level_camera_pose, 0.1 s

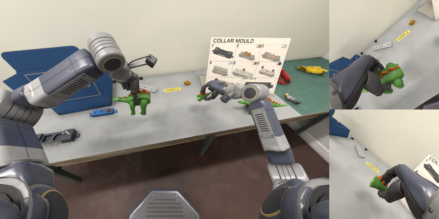R 216 432 478, -27 92 29, -42 -38 82, 17, tips 14 28 125, 24 62 126, 6 58 125, -10 43 56, -22 42 51. L -116 341 373, 8 99 -12, 9 -13 -99, 23, tips 14 -20 124, 15 -72 125, 6 -46 62, -10 -43 56, -22 -42 51. Base. Head 0 49. Camera 1326, 0 75 66, 100 0 0
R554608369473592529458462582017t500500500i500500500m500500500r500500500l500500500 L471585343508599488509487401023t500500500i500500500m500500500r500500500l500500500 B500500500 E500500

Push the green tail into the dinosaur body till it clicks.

R546604369472587541465451580002t501510498i499495499m500496498r500499500l501499501 L482588349512598483517481403008t504460485i508544479r500501500 E501500
